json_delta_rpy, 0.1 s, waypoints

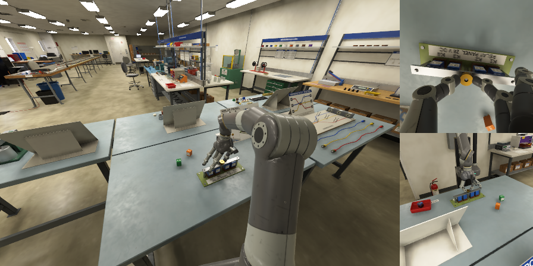R 610 -86 100, 0 0 -100, -36 93 0, 24, tips 0 -25 175, 30 111 168, 0 22 178, -30 111 167. Base. Camera 29 143 695, 83 -13 -54, -15 -99 0

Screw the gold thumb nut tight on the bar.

{"arm": {"position": {"x": -0.8, "y": -0.2, "z": 0.6}, "rotation": {"roll": 0.0, "pitch": 0.0, "yaw": -25.0}, "grip": 0.06, "thumb": {"thumb_x": 0.0, "thumb_y": 12.2, "thumb_z": -4.5}, "index": {"index_x": 0.0, "index_y": -6.7, "index_z": 3.6}, "middle": {"middle_x": 0.0, "middle_y": -20.4, "middle_z": -7.5}, "ring": {"ring_x": 0.0, "ring_y": -8.1, "ring_z": 5.0}}, "base": {"forward": -0.4, "left": 0.0, "turn_left": 0.0}}
